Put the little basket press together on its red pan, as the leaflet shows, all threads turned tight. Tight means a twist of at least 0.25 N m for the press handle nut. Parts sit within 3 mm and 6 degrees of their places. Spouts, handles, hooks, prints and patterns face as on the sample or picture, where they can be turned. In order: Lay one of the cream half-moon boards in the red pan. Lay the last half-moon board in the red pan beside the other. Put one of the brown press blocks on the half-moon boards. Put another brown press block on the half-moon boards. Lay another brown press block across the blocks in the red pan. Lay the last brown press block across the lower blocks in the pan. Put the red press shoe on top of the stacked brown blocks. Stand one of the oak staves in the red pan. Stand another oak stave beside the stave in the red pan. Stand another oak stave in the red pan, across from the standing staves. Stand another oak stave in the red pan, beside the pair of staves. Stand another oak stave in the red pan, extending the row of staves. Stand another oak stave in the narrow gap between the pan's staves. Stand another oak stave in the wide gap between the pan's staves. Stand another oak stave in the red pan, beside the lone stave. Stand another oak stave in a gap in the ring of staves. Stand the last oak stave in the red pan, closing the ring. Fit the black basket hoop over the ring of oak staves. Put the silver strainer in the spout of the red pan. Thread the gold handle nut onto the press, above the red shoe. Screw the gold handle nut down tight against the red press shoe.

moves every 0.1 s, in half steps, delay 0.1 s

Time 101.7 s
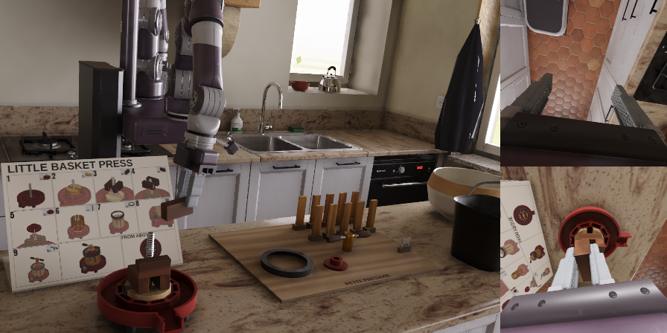C515 R470597519486599489566501425023e469486568 L411569773500600500450500587094e411465723

R446576470495524504500
R470596482497514502500
R487592492
R497572500
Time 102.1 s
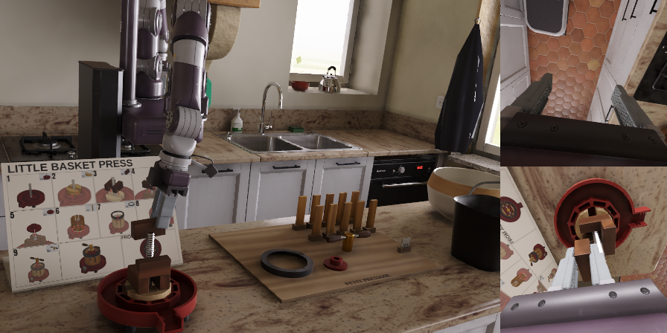C515 R458611513483598490552500415023e465497559 L410569773500600500450500587094e411465724

R501544502
R501518502
hold
hold
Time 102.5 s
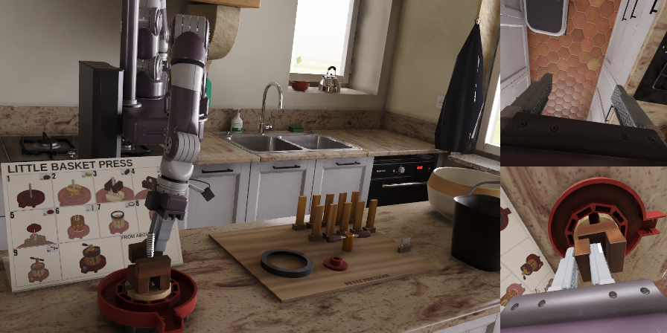C515 R458622513482598489552500415023e465506555 L411569773500600500450500587094e411465723

hold
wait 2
R502498503
hold
hold
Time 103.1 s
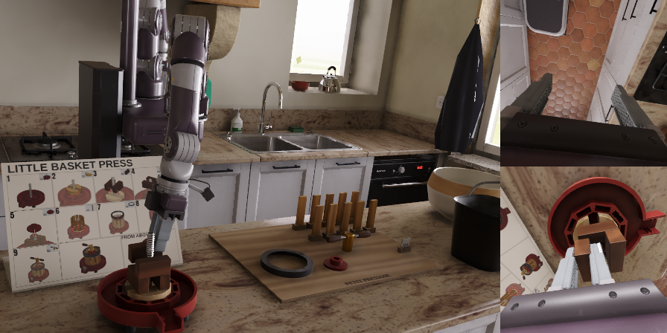C515 R458622513482598489552500415023e465506555 L411569773500600500450500587094e411465723

hold
R500502500497502502500
R502506496496502505500
R503510498496502505500
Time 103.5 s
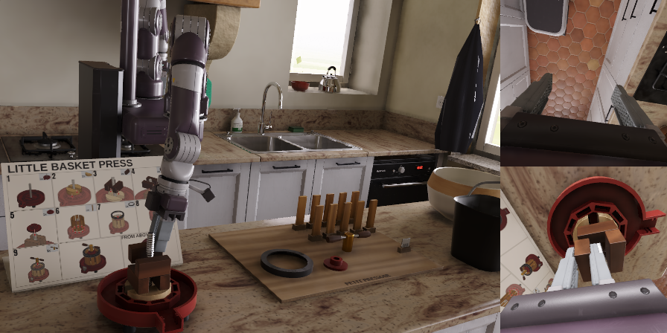C515 R458622512481598488551499414023e465506555 L411569773500600500450500587094e411465723

R502510499
R501512502497500502500
R500512503
hold
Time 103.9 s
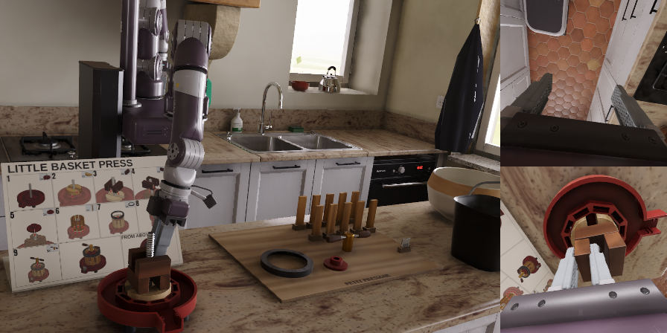C515 R458625512479597487551499414023e466508554 L411569773500600500450500587094e411465723

hold
hold
hold
R501500502500500500510
R501500502500500500508
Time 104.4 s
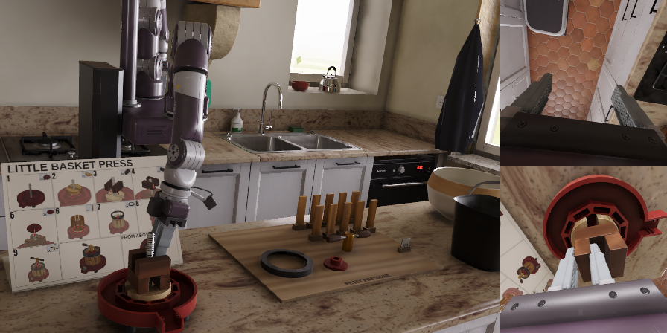C515 R458625512479597487551499414023e467509554 L411569773500600500450500587094e411465723

hold
R500498503
R502488503
R507468507
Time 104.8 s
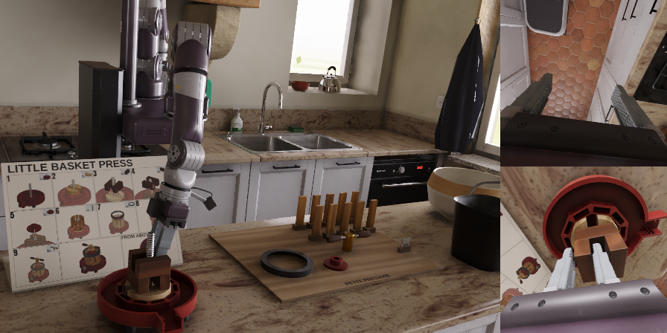C515 R458626512479597487551499414031e467509554 L411569773500600500450500587094e411465723

R524460517502500499500
R549466531
R574482545502500496500
R591500555504500495500
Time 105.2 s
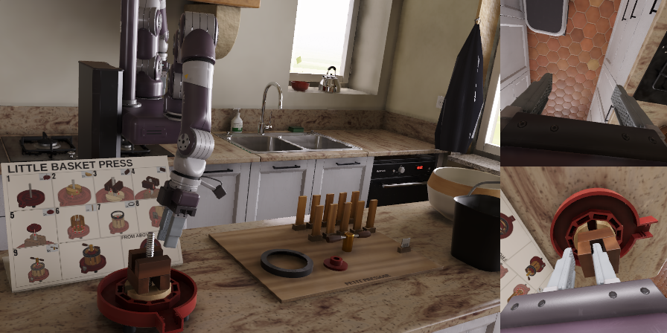C515 R465619516480597487551499414031e470503557 L410569773500600500450500587094e411465723

R599512559504500495516
R603516561504500495500
R603516561505502494500
R602516560504502492500
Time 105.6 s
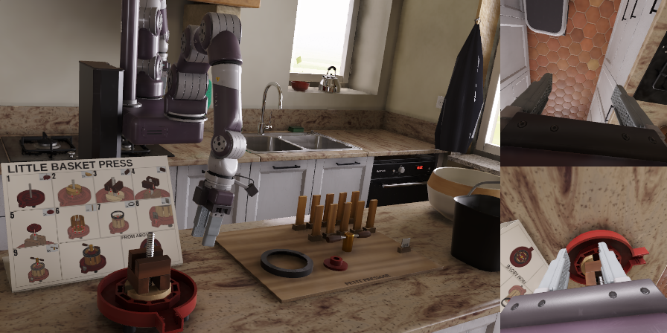C515 R486621527483598489551499414047e482502562 L411569773500600500450500587094e411465723

R602516560504500492500
R603516561504500492500
R603516561505500494500
R602516560505500494500
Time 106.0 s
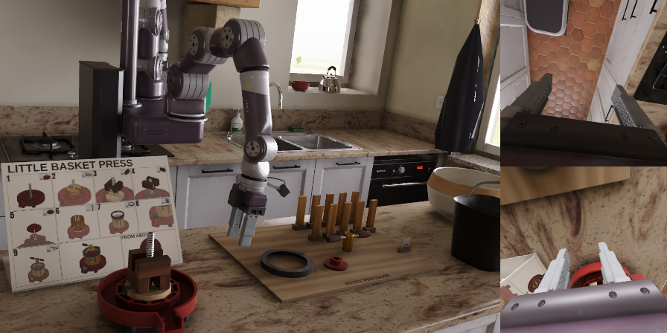C515 R507625539487599492550500414047e495504568 L411569773500600500450500587094e411465723

R602516560504500492500
R602516560503500493500
R602516560503500493500
R602514560504500492500
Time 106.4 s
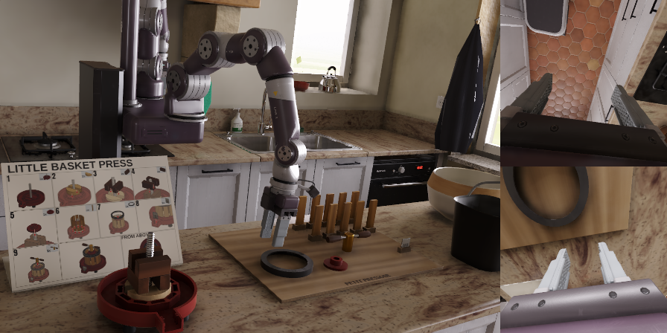C515 R528628551490599494550500414047e508508576 L411569773500600500450500587094e411465723

R602514560504502492500
R605516560504502492500
R604516558504500492500
R601516558504500492500
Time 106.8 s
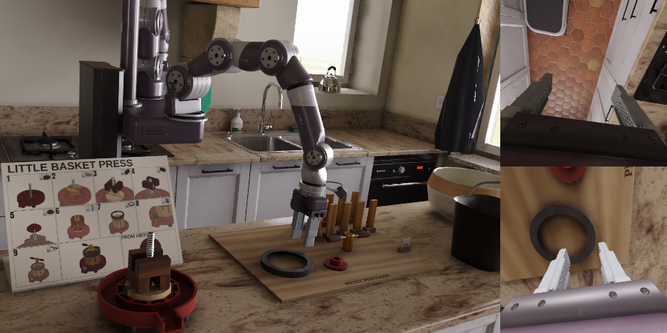C515 R549631563495600497550500413047e519515584 L411569773500600500450500587094e411465723

R602514560504500492500
R601514558505500494500
R584518548504500495500
R555526532503500493500
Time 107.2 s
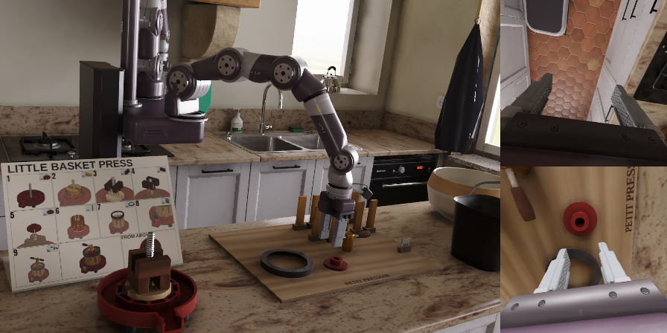C515 R570634574498600500550501413047e527524593 L411569773500600500450500587094e411465723

R526524516
R509512506
hold
hold
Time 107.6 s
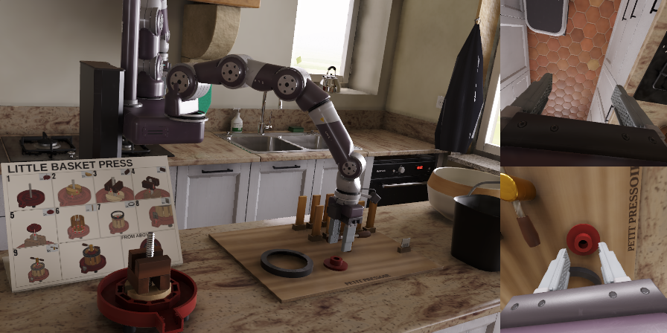C515 R576638578500600500550500413047e530531596 L411569773500600500450500587094e411465723

R496498501500500500500
R496508501
R496524501
R496538501500502500500
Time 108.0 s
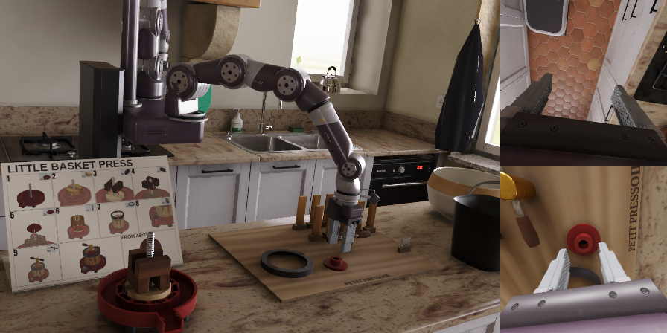C515 R575640578500600500550500413047e530531596 L411569773500600500450500587094e411465723

R496544501
R496540501
R497530500
R498518501
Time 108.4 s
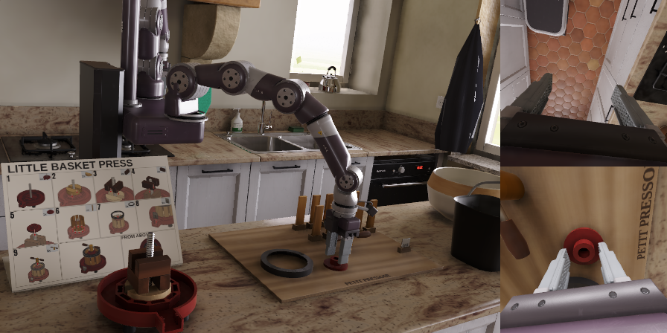C515 R575649578500600501549501413047e531539595 L411569773500600500450500587094e411465723

R498508501
hold
hold
R497496500499500498460
